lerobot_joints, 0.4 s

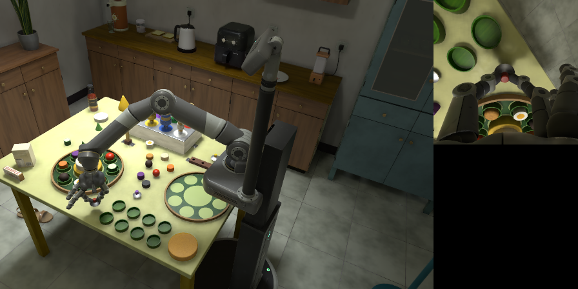R joints -16 60 28 76 -47 55 -12, 625 377 923, 5 5 -100, 64 76 7, 12, tips 0 -21 176, 30 112 167, 0 15 178, -30 112 167. Torso joints 872. Base. Camera -352 1101 2133, 35 -72 -60, -87 -49 8
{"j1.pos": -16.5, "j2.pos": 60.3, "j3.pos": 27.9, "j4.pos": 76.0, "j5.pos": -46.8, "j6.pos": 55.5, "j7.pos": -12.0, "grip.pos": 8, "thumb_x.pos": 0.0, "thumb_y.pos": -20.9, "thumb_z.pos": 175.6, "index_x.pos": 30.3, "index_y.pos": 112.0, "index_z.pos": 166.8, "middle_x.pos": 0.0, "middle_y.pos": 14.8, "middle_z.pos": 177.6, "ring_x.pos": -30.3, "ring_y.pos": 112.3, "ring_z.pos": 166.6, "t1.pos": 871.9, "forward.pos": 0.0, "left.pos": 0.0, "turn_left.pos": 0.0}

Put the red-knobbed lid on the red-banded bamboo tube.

{"j1.pos": -6.3, "j2.pos": 50.8, "j3.pos": 30.7, "j4.pos": 88.0, "j5.pos": -45.5, "j6.pos": 54.0, "j7.pos": -15.8, "grip.pos": 0, "thumb_x.pos": 0.0, "thumb_y.pos": -14.6, "thumb_z.pos": 173.7, "index_x.pos": 30.3, "index_y.pos": 99.0, "index_z.pos": 174.8, "middle_x.pos": 0.0, "middle_y.pos": 4.3, "middle_z.pos": 173.7, "ring_x.pos": -30.3, "ring_y.pos": 99.2, "ring_z.pos": 174.6, "t1.pos": 871.1, "forward.pos": 0.0, "left.pos": 0.0, "turn_left.pos": 0.0}
